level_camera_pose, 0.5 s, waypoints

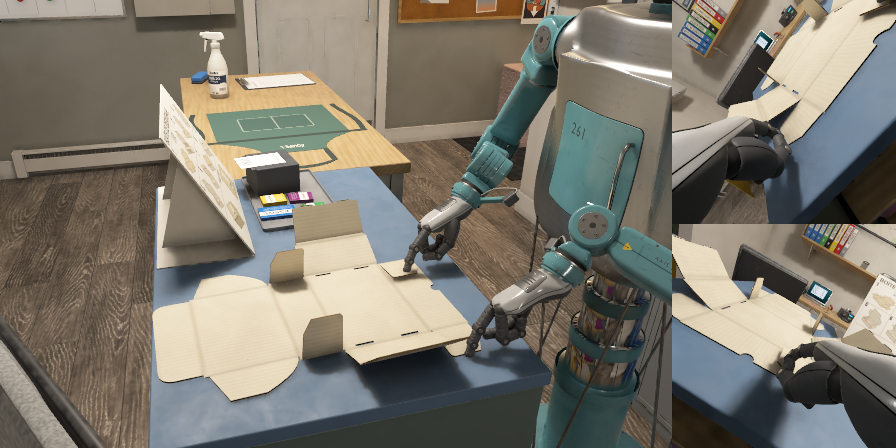R 195 576 959, -5 96 -27, -96 -12 -24, 0, tips 33 78 94, 29 114 119, 5 40 64. L 268 576 703, -5 98 -19, 96 10 26, 0, tips 33 -78 94, 27 -109 122, 5 -41 64. Base. Camera 1430, 0 45 89, 100 0 0
R549644490495596473404488476000t500500500i500500500m500500500 L567644426495598481596510526000t500500500i500500500m500500500 B500500500

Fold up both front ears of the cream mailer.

R549645490498597474404491475000t500500501i500493503 L567646428490599504596508528000t500500501i501504500 B500499500
